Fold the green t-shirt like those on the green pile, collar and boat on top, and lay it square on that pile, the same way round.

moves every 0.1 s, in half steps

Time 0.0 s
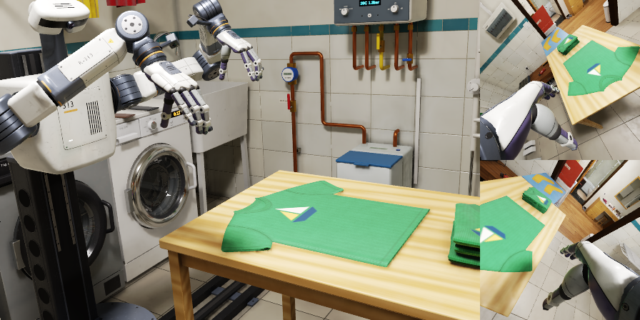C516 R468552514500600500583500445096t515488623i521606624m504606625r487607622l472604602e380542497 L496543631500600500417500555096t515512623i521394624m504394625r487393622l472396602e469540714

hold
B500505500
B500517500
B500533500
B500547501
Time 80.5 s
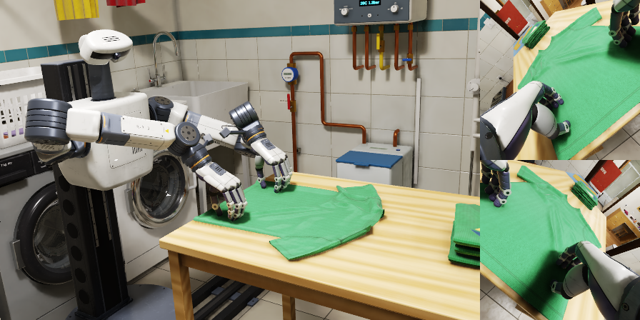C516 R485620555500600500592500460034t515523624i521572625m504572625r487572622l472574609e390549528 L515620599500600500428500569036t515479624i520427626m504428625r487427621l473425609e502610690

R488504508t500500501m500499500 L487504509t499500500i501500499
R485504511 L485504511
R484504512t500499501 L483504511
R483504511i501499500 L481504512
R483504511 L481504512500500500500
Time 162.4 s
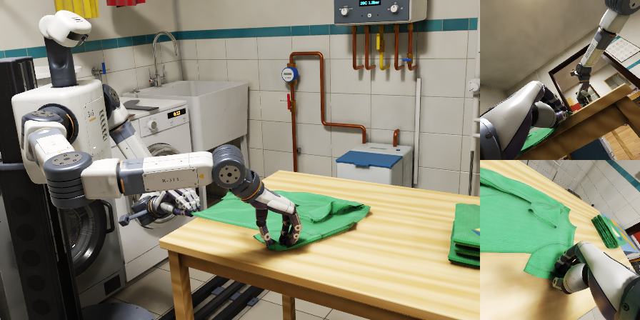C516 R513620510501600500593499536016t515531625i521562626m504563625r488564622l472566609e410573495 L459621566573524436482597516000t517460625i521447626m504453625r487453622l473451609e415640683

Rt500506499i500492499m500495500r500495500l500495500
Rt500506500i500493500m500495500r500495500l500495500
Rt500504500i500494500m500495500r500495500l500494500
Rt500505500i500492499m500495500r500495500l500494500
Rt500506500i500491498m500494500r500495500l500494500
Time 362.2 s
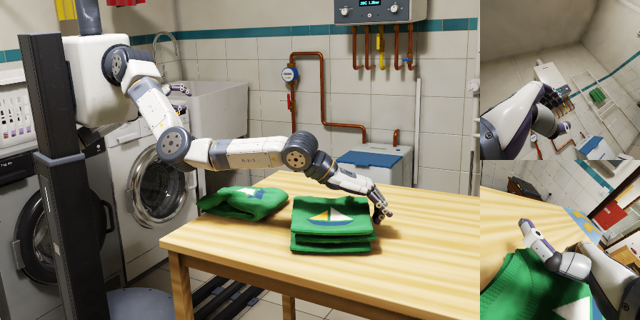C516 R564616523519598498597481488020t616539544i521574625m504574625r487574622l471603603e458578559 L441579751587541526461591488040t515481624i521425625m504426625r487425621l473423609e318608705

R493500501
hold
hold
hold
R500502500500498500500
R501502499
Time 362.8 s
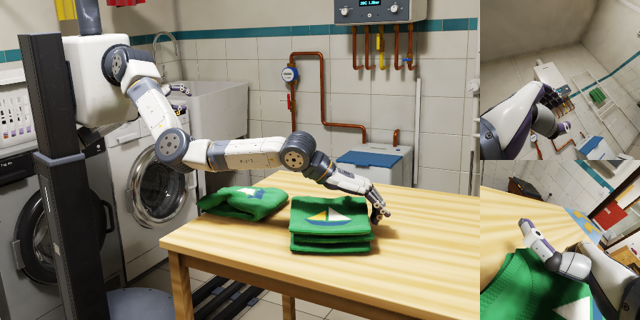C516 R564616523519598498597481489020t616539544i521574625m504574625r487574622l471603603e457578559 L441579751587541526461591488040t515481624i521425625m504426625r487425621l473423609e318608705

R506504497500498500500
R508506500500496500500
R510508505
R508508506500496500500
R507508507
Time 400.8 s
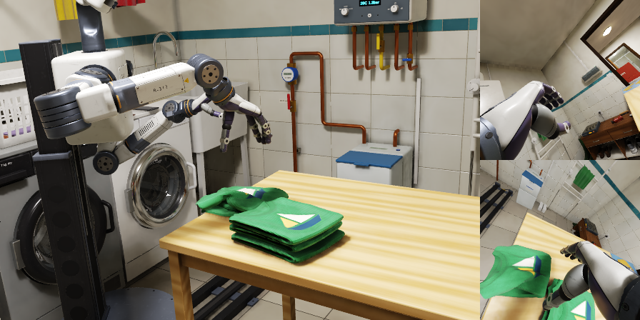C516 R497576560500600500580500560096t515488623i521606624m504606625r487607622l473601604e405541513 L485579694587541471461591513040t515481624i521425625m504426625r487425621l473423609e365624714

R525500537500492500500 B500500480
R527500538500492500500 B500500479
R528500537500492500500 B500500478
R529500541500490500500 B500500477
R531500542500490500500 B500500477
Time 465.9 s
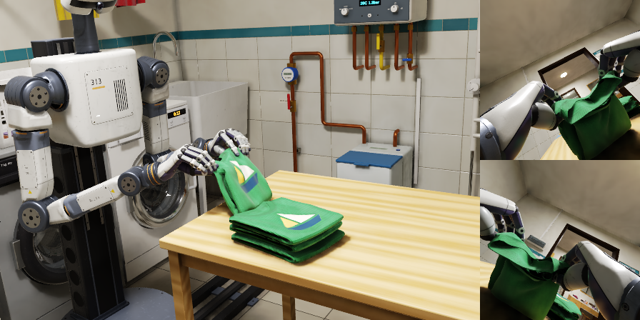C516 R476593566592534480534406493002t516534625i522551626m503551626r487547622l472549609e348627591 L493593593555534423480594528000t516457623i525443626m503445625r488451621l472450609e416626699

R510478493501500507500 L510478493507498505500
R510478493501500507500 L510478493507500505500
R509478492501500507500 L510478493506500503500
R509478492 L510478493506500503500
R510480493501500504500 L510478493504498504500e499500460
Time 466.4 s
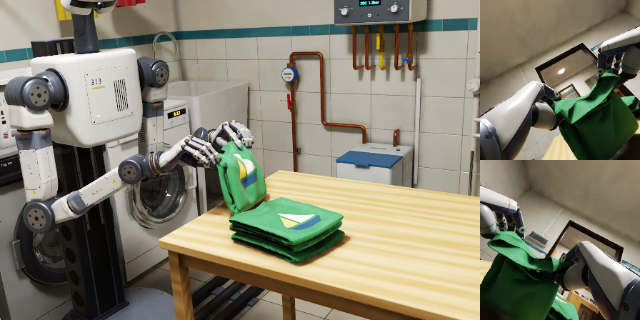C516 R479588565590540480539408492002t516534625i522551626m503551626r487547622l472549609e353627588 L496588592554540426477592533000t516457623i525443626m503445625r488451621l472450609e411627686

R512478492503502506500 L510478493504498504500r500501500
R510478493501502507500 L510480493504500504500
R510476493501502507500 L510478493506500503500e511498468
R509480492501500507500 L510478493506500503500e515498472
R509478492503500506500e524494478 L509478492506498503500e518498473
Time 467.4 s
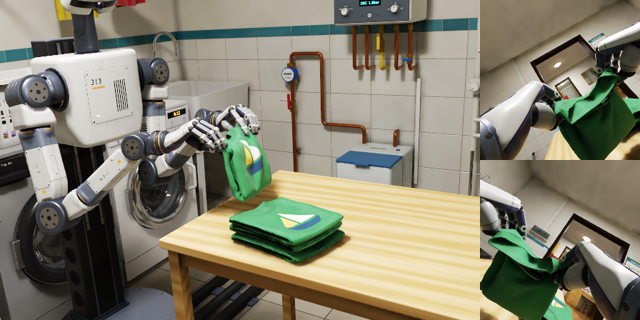C516 R484577561585549480548413489002t516534626i522551626m503551626r487547622l472549609e366624580 L500577589552549430471587539000t516457623i525443626m504445625r488452621l472450609e419626671

R506476497501500504500e520488471 L506476497t504469483e526496484
R504474496501500504500e520488468 L504476496503500503500e529496487
R504476496501500504500e520488468 L504476496503500503500e530496489
R504476496501500504500e518486467 L504476496e533496489
R506478497501500504500e518484467 L504476496504500502500e533496489
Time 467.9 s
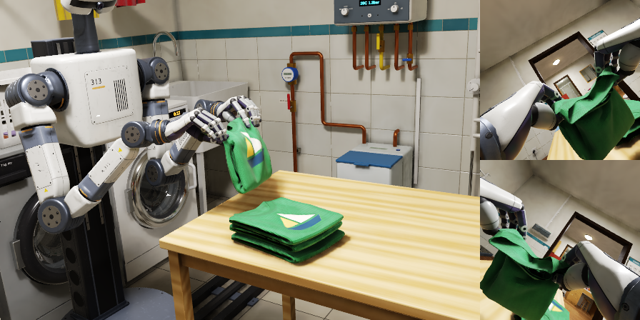C516 R485571560583552480551415488002t516534626i522551626m503551626r487547622l472549609e370621572 L502571588551552432469585542000t516457623i525443626m503445625r488452621l472450609e426625668

R506476497e518484467 L503476497e534494490
R503476497500500503500e517482468 L504474499503500503500e534494490
R503476497501500504500e517482468 L504476499503500503500e534494493
R501480499e516482470 L501478499e534494496
R503482500500500503500e511484471 L501484499e530496500
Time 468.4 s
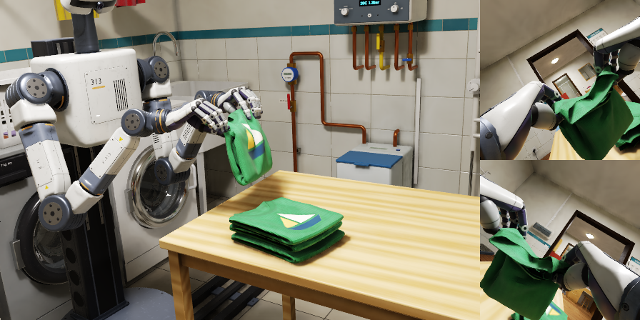C516 R486565560581555480553416487002t516534626i522551626m503551626r487547622l472549609e375617564 L503565587550555433467584544000t516457623i525443626m503445625r488452621l472450609e434623666

R501488499500500503500e505486473 L501488499501500501500e528496504
R501490499e502486476 L501492499e524496508
L500496500e514498506
Le506500503
hold
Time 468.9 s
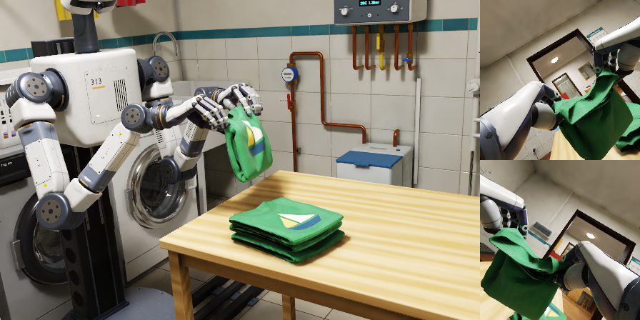C516 R486564560581556480554417487002t516534626i522551626m503551626r487547622l472549609e376615559 L503564587550556434467583544000t516457623i525443626m503445625r488452621l472450609e439623667

hold
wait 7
R500500497 L502500496
R503500492 L503500492500502500500e517498506
R506500486 L508500485e527496508
R508500482 L511500482e531494510
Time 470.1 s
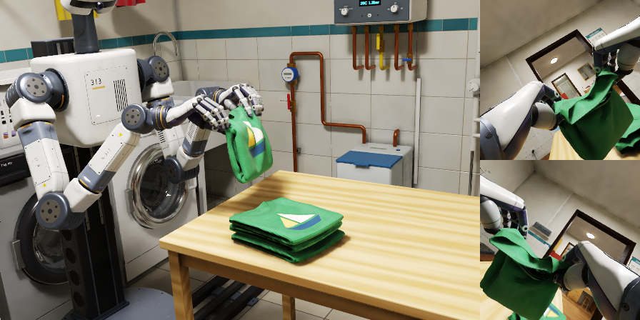C516 R487564558581556480554417487002t516534626i522551626m503551626r487547622l472549609e376614559 L504564585549556433467583545000t516457623i525443626m503445625r488452621l472450609e442623668

R509500478500502500500 L514498477500502500500e534490507
R511498474 L513498472e542488510
R511500474500502500500 L514500471e546488512
R513500472 L515500472500502500500e546486512
R511500474500502500500 L515500472e546484512
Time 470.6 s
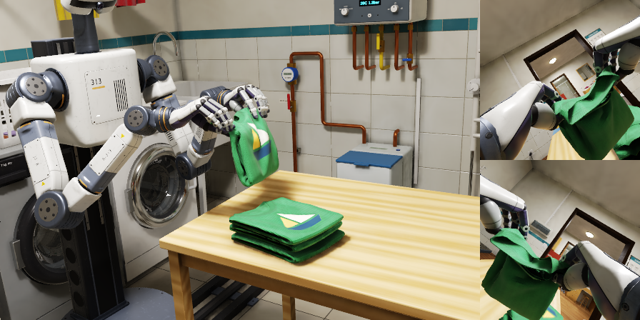C516 R490564551580556479554417486002t516534626i522551626m503551626r487547622l472549609e376612556 L507564578548556432468583545000t516457623i525443626m503445625r488452621l472450609e452620670

R511500474500502500500 L513500472e545482510
R512500475500502500500 L514500471500502500500e543482509
R514500474500502500500 L514500471e542480508
R512500475500502500500 L515500472500502500500e542478508
R511500474500502500500 L514500474500502500500e538480506
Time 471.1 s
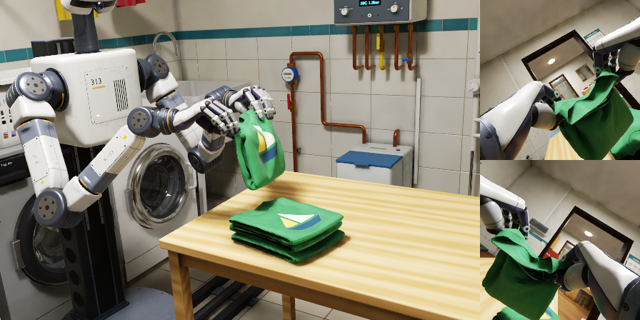C516 R493564545580556478554417485002t516534626i522551626m503551626r487547622l472549609e377610553 L511564571547556432468583546000t516457623i525443626m504445625r488452621l472450609e463615672

R511498474500502500500 L515500472e530482497
R513500472500502500500 L514498471500502500500e519486488
R511500474500502500500 L514500471500502500500
R511500474500502500500 L514500471500504500500e520484490
R511498474500502500500 L515500472e530480497
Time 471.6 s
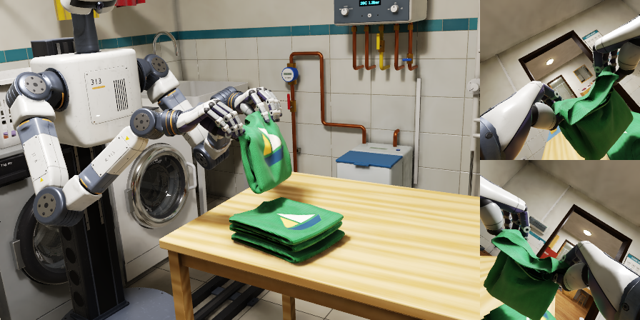C516 R496564538580556477554417484002t516534626i522551626m503551626r487547622l472549609e379608550 L514564563546556431469583547000t516457623i525443626m504445625r488452621l472450609e468611669

R514500474500502500500 L517500474e529480496
R512500475500502500500 L515500472500502500500e516484488
R511500474500504500500 L514500471e511486482
R511500474 L513500472500502500500e508488482
R514500474500502500500 L513500472500502500500e508488482
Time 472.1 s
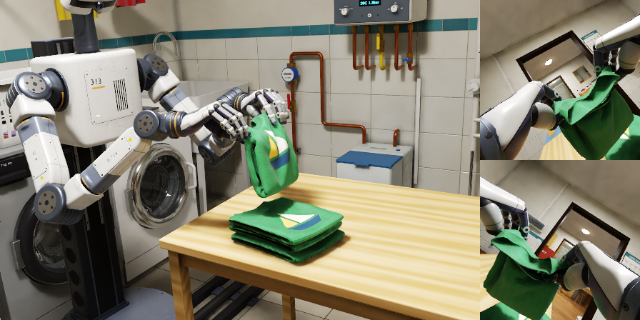C516 R498564532579556475553417483002t516534626i522551626m503551626r487547622l472549609e380605548 L518564557545556430470583547000t516457623i525443626m504445625r488452621l472450609e473607667

R514500474500502500500 L515498472499504499500e509486481
R512500475500502500500 L515500472e512486484
R512502475500502500500 L515500472500502500500e520480490
R512500475500502500500 L515500472500502500500e527474494
R512500475500504500500 L515500472
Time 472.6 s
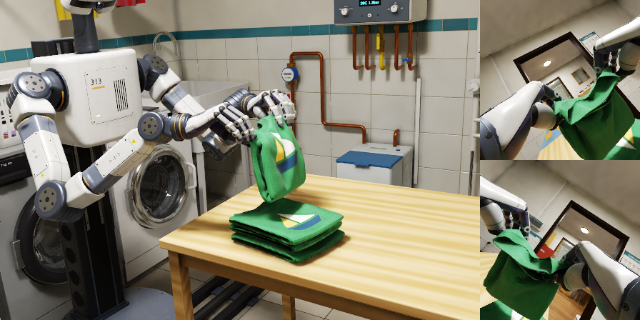C516 R502564525579556474553417482002t516534626i522551626m503551626r487547622l472549609e382603546 L522564549543556429471583548000t516457623i525443626m504445625r488452621l472450609e477602663

R514500474 L515502472500502500500
R514500474 L515500472500504500500
R513502472499502501500 L515500472
R512500475500504500500 L515500472500502500500
R514500477500504500500 L515500472500502500500
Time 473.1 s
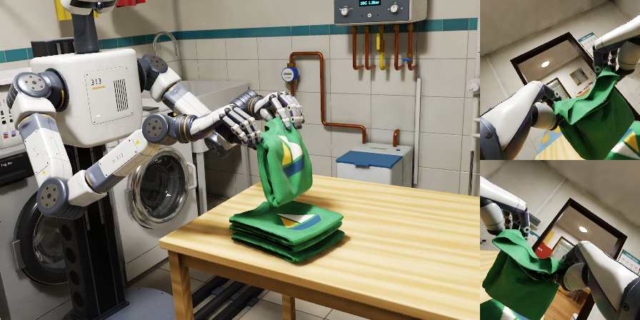C516 R505564518578556472553417481002t516534626i522551626m503551626r487547622l472549609e384600544 L526564542542556428472583548000t516457623i525443626m504445625r488452621l472450609e479598659

R515500475 L517500474500504500500
R515500475500502500500 L517500474
R514500474500504500500 L517500474500504500500
R512502475 L515500472
R514500474500504500500 L517500474500504500500
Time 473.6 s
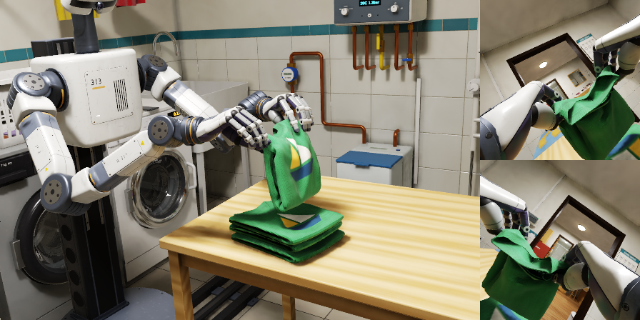C516 R509564512577556470552417480002t516534625i522551626m503551626r487547622l472549609e388597543 L530564535540556427474583549000t516457623i525443626m504445625r488452621l472450609e482592654

R515500475 L515500472
R515500475500504500500 L517502474500502500500
R515502475 L518502473500504500500
R515500475500504500500 L520502474500504500500
R515502475500504500500 L520500474500504500500
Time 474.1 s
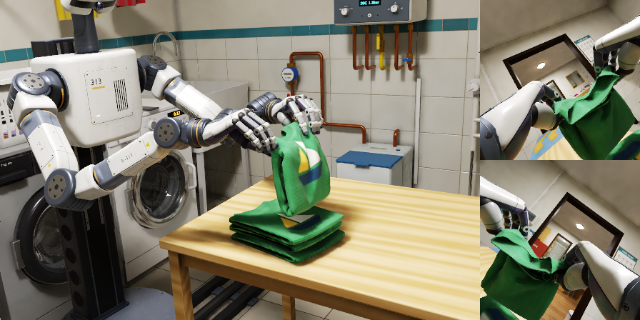C516 R513564505576556468552417478002t515534625i522551626m503551626r487547622l472549609e391594542 L534565528537556426475583550000t516457623i525443626m504445625r488452621l472450609e485586650

R518502475500504500500 L517502474500504500500
R518502475500504500500 L517502474500504500500
R519502477500504500500 L518502475500504500500
R517502477500504500500 L520502474500504500500
R518502475500504500500t505542479 L521502475500504500500
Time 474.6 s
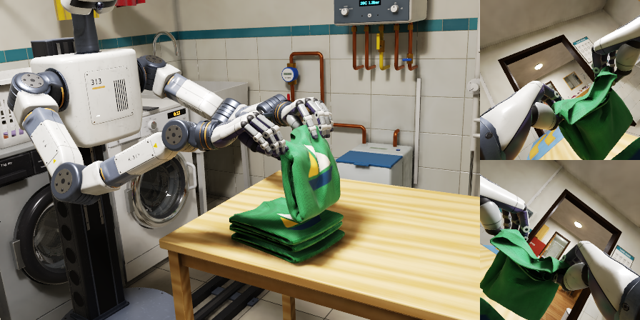C516 R517565499575556465551417476002t515534625i522551626m503551626r487547622l472549609e395591542 L539565522535556425477583551000t516457623i525443626m504445625r488452621l472450609e488577646

R519504477500504500500 L519504477500504500500
R516512482500504500500 L518512484
R510524488 L515522489
R507524493 L507526493
R506520495 L503520494
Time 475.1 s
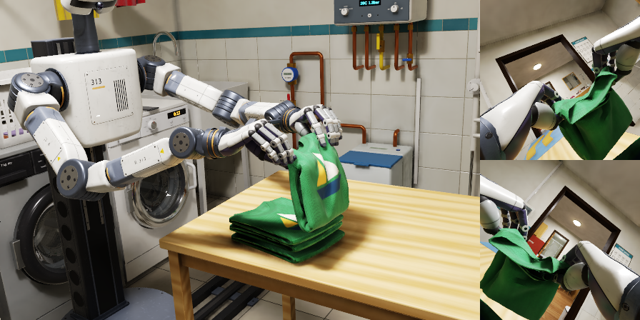C516 R521569495574556464550417475002t515534626i522551626m503551626r487547622l472549609e399589544 L542569518534556424477583551000t516457623i525443626m504445625r488452621l472450609e489569642

R503516497 L502516496
R501510499 L503510497
R501506499
hold
hold
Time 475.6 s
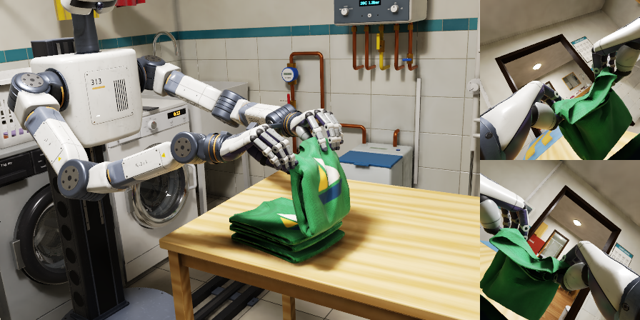C516 R521571495574556464550417475002t515534626i522551626m503551626r487547622l472549609e399589544 L543571518534556424477583551000t516457623i525443626m504445625r488452621l472450609e489569641

hold
hold
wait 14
L499502501
R500504500 L499506501
R499508501 L500510500
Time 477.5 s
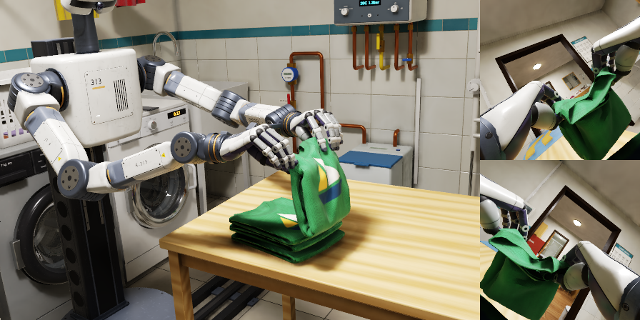C516 R521571495574556464550417475002t515534626i522551626m503551626r487547622l472549609e399589544 L543572518534556424477583551000t516457623i525443626m504445625r488452621l472450609e488570641

R499512501 L500512500
R499514501 L499514501
R497516500 L500516503
R497516503 L498516504
R497514503 L498516504
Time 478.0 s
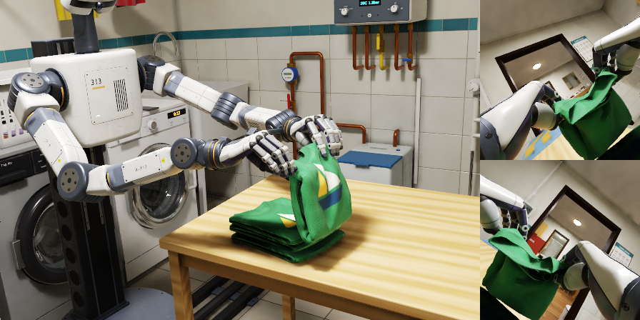C516 R521575495574556464550417475002t515534626i522551626m503551626r487547622l472549609e398591545 L543575518534556424477583551000t516457623i525443626m504445625r488452621l472450609e488571642

R494514505 L495514507
R493512507 L494512508
R490512509 L490512509
R490508509 L490508509
R488508511 L488508511
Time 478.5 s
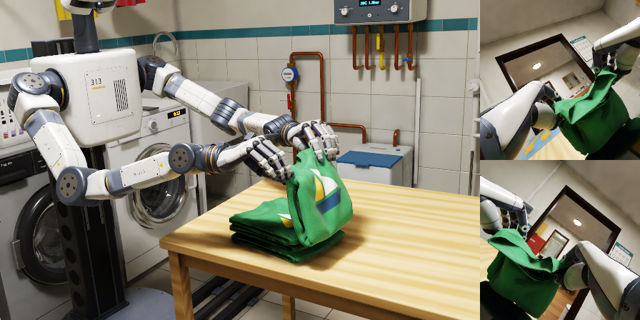C516 R519578497574556464550417475002t515534626i522551626m503551626r487547622l472549609e396594547 L541578520534556424477583551000t516457623i525443626m504445625r488452621l472450609e487576644

R490506509 L490506512
R490506512 L490508512
R490506512 L491504511
R490506512 L490506509
R490506509 L488506511
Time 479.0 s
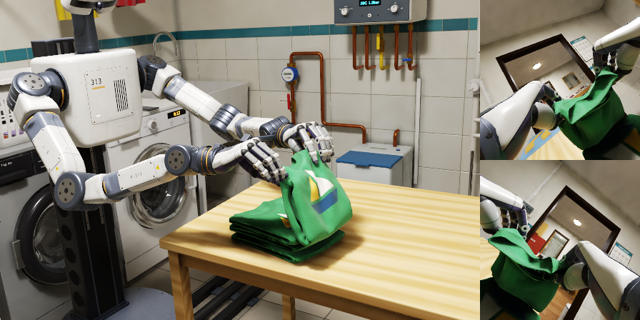C516 R516579500574556464550417475002t515534626i522551626m503551626r487547622l472549609e394598549 L538580523534556424477583551000t516457623i525443626m504445625r488452621l472450609e486582647

R490508509 L488508511
R490508509 L490506512
R491508511 L491510511
R491510511 L491508511
R491508511 L490510509
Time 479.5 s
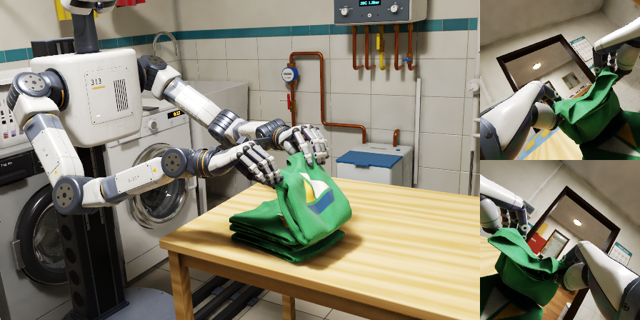C516 R514582502574556464550417475002t515534626i522551626m503551626r487547622l472549609e392601551 L536582526534556424477583551000t516457623i525443626m504445625r488452621l472450609e484587650

R490508509 L490508509
R490510509 L490510509
R491510511 L490510509
R491510511 L492510510
R491512511 L492510510
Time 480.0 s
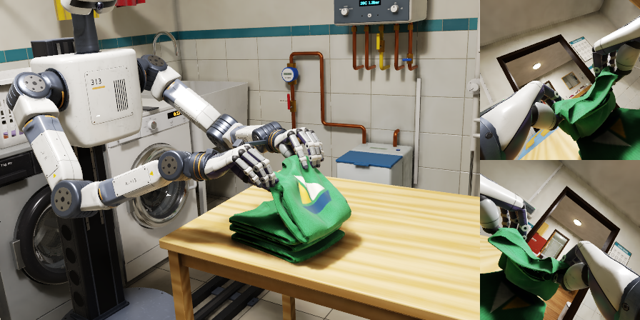C516 R511584505574556464550417475002t515534626i522551626m503551626r487547622l472549609e389604553 L533584528534556424477583551000t516457623i525443626m504445625r488452621l472450609e482591652

R491510508 L492510510
R491510508 L490510509
R491510508 L490512509
R492510510 L491510508
R492510510 L493510507
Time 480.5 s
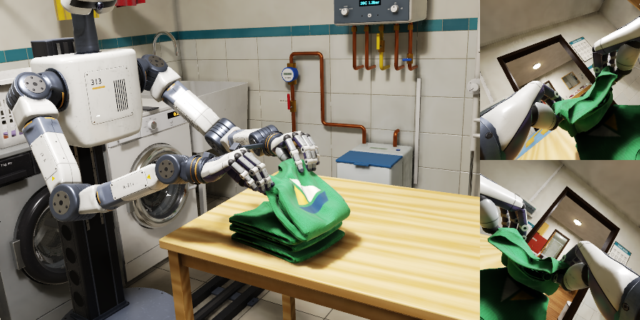C516 R509587507574556464550417475002t515534626i522551626m503551626r487547622l472549609e387607555 L531587530534556424478583551000t516457623i525443626m504445625r488452621l472450609e480595655

R493510507 L494510508
R496506504
R497502503 L497502503
hold
hold
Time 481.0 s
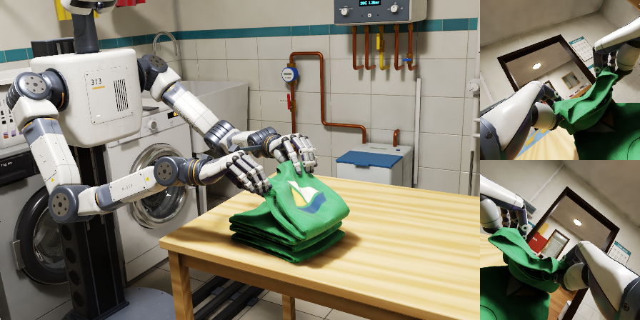C516 R508588508574556464550417475002t515534626i522551626m503551626r487547622l472549609e386608556 L530588532534556424477583551000t516457623i525443626m504445625r488452621l472450609e479596656

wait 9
L499502501
R499502501
R497504503 L497504503
R496506504 L497506506
R495508507 L495508507
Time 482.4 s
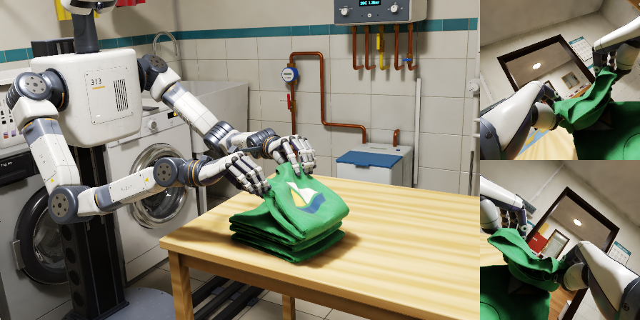C516 R507589509574556464550417475002t515534626i522551626m503551626r487547622l472549609e385609556 L529589532534556424477583551000t516457623i525443626m504445625r488452621l472450609e479597656

R495510507 L495508507
R495510507 L494508505
R494508505 L494510505
R494508505 L494510505
R494508505 L494508505
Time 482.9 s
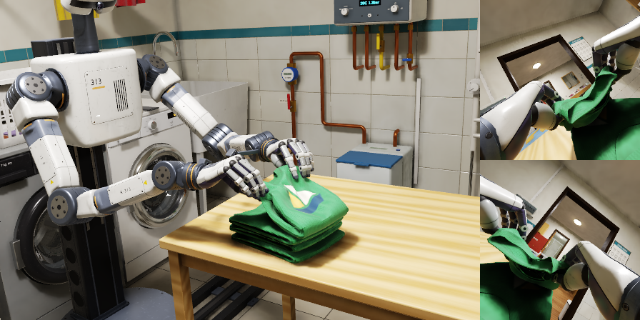C516 R506591510574556464550417475002t515534626i522551626m503551626r487547622l472549609e384610558 L528592534534556424477583551000t516457623i525443626m504445625r488452621l472450609e477599658

R495510507 L494508505
R495510507 L494508505
R494510505 L494510505
R494510505 L494510505
R494510505 L494510505
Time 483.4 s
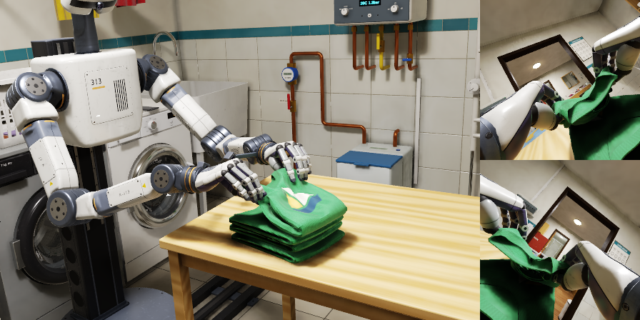C516 R505594512574556464550417475002t515534626i522551626m503551626r487547622l472549609e382612560 L527594535534556424477583551000t516457623i525443626m504445625r488452621l472450609e476601659

R496510504 L494510505
R496510504 L495510507
R496510504 L495510507
R494510505 L496510504
R494510505 L496510504
